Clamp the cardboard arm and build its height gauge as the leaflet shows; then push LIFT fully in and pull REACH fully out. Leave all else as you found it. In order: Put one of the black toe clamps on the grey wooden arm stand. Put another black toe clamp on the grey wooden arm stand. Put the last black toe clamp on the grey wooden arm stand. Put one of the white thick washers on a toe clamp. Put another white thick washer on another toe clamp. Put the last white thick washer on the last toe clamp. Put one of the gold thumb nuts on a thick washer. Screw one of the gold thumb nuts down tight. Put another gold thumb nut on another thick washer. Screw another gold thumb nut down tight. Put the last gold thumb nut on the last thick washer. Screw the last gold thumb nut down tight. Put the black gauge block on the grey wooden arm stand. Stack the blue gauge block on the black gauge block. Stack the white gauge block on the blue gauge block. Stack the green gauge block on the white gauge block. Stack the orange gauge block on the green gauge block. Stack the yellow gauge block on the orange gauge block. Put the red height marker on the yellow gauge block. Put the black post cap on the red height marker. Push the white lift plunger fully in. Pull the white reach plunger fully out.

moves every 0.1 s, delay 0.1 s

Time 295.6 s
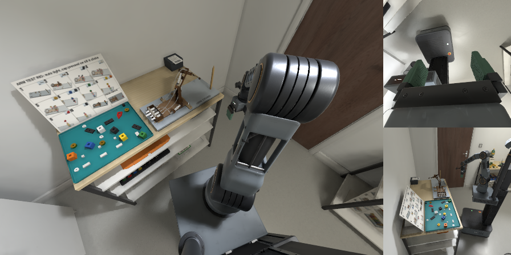C556 R558634360500600500595500531094e539537293

hold
R501496496
R503489490
R505482483
R507477478
R506479480
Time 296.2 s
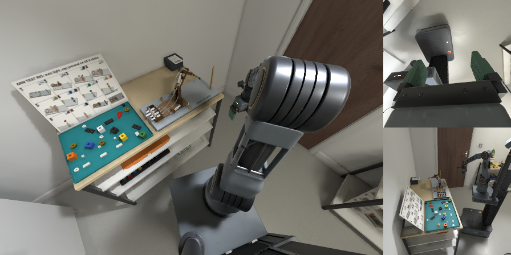C556 R560629355500600500595500531094e538536288

R505484485
R503491491
hold
hold
hold
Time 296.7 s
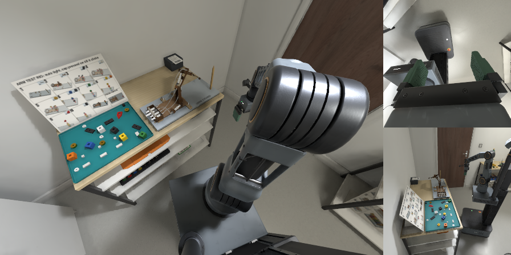C556 R562623349500600500595500531094e536535279

hold
B500500504
B502500514
B503500528
R499500501 B505500542
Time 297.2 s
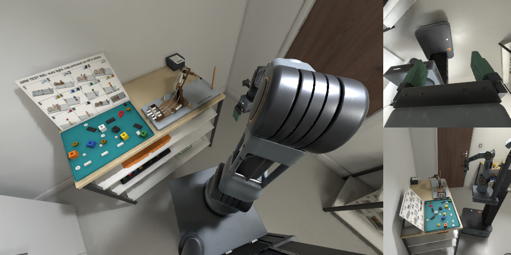C556 R562623350500600500595500531094e536535279

B506500554
R499500500 B507500564
R499500500 B508501571
B509501576
B509501578
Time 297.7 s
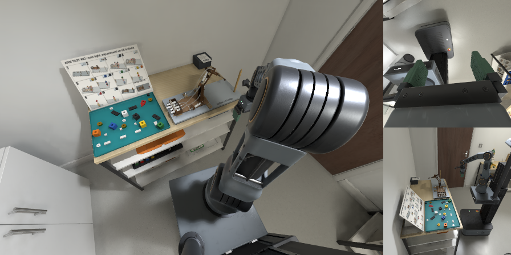C556 R561623350500600500595500531094e536535279

B509501578
B508501572
B507501566
B506500557
B506500546
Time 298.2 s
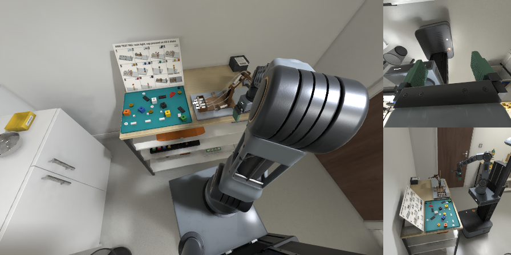C556 R561623350500600500595500531094e536535279

B504500534
B503500522
B503500507
R501500500 B511500493
B525500481
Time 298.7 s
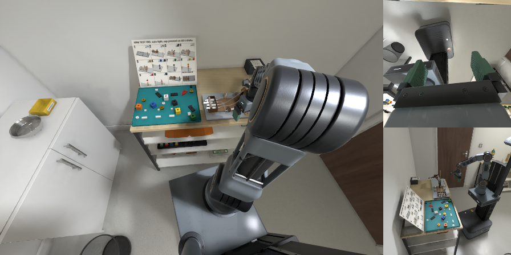C556 R561623350500600500595500531094e536535279

B540499470
R500501502 B550498462
B557498458
R501500500 B558498460
B555498462
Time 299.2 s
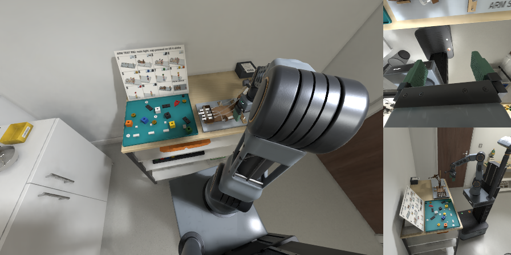C556 R562623349500600500595500531094e536535279

B546498467
B533499478
R500499499 B517500491
hold
R500499498
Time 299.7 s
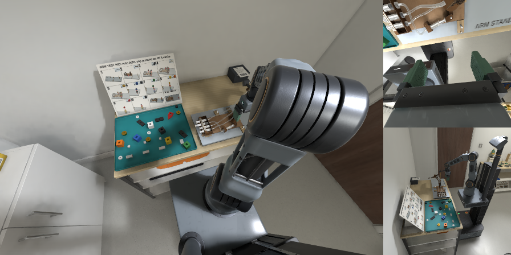C556 R562623349500600500595500531094e536535278

hold
hold
hold
R489503500500499500460
R476508502500498500460
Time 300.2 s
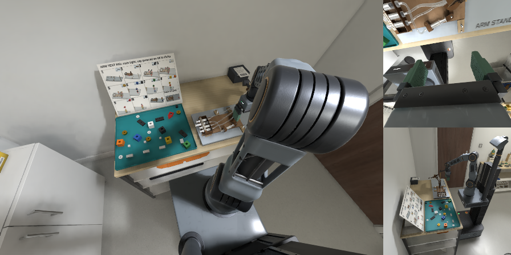C556 R561623350500600500595500531094e536535279

R462513502500496500460
R453516502500493500500
R446517503500491500500
R442518503500490501460
R441519502500490501460
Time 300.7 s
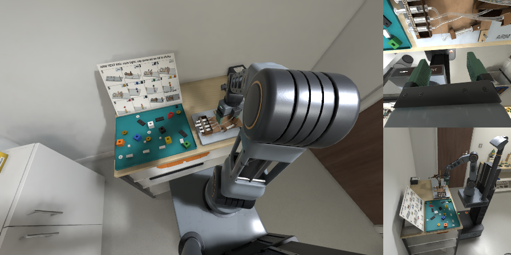C556 R535632350501600500590500543069e533535280

R442520502500490501460
R442520502500490501468
R442520502500489501500
R442522502500488501500
R445524502500487501500
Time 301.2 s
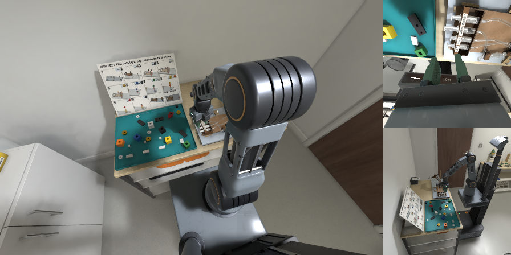C556 R508641350501600500581500558029e528536288

R451528504500487501500
R460530505500489501500
R474526505500493501500
R486520504
R494511503
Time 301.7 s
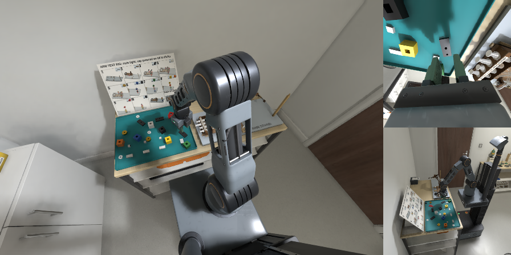C556 R488655352500600499570500572028e516542302

hold
R500500500
hold
R501501500500500500504
R501508498501501500500
R502516497
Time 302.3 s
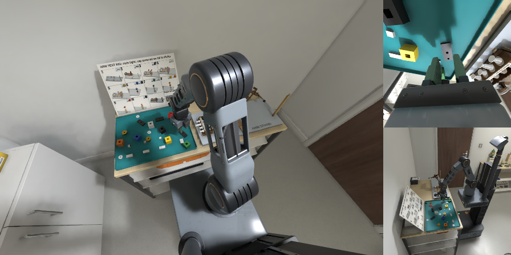C556 R487657352500600500570500571028e515544304

R502522498500501500500
R501524499
R500521499
R500515499
R501507500
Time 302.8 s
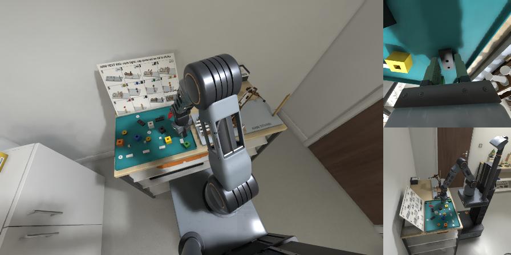C556 R488667351500600500571500570032e512548310

hold
R500500500
R500500500500500500468
hold
hold
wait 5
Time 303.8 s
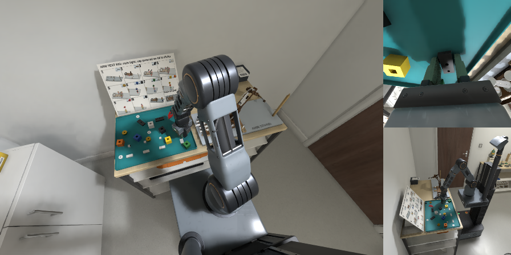C556 R488669351500600500571500571024e511549311

hold
hold
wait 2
R500490500
R500481500500501500500
R503476499500502500500
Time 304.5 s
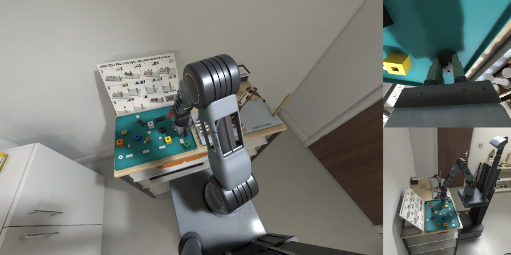C556 R488667351500600500571500570023e512548310

R509474497500503500500
R521469496500508500500
R533465496500512500500
R544466497500513499500
R552470497500513499500
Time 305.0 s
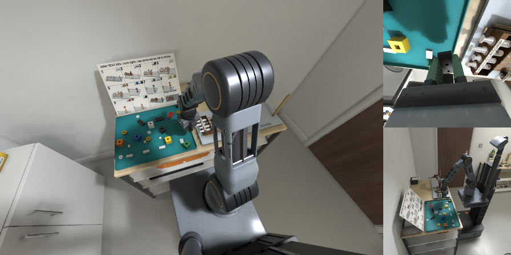C556 R498651350499600501580500560023e520540299

R557476498499512499500
R560482500499511500500
R561487502500510499500
R562491502500510499500
R562496503500509499500
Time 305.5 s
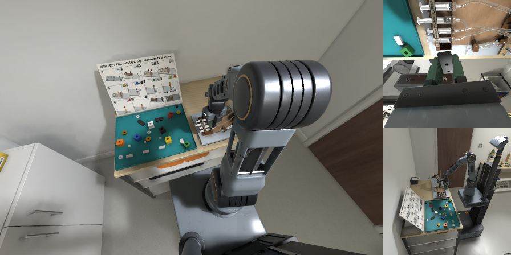C556 R531640351499600500591501541023e533536286

R562500505500509499500
R562505507500507499500
R560509509500506499500
R556514511
R548517512
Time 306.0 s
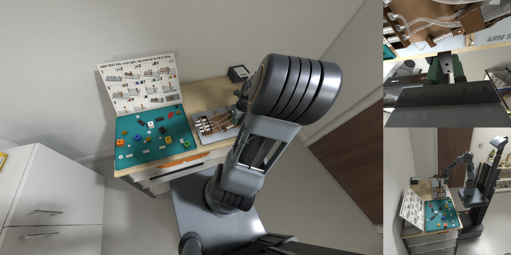C556 R560642355499600501595501530023e539537291

R535517512500501499500
R522514509
R510508505500500499500
hold
R500500501
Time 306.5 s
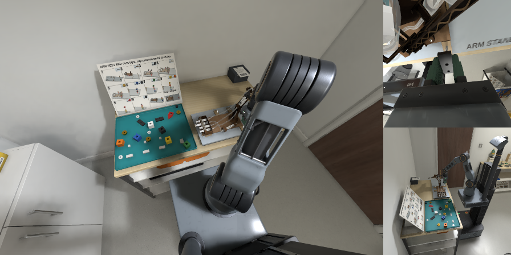C556 R573648359500600500596500529023e547542302

hold
R500502500
R500508500
R500514501500501500500
R500515501
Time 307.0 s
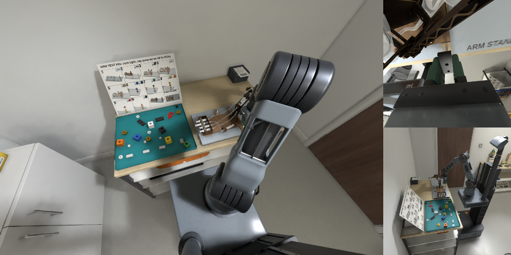C556 R573650359500600500596500529023e547542303

R500512501
R500507500
hold
hold
hold
R500500500
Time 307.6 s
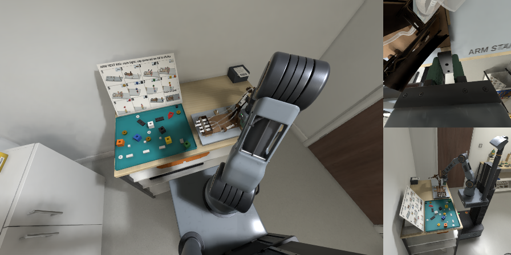C556 R573655360500600500596500529023e549544306

R500502500
R500504500
R500505500
R500505500
R500505500
R500506500
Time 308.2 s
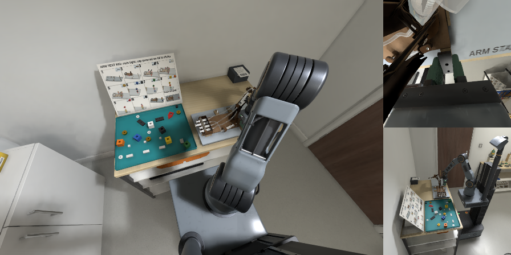C556 R573657360500600500596500529023e549545307

R500506500
R500506500
R500506500
R500506500
R500505500
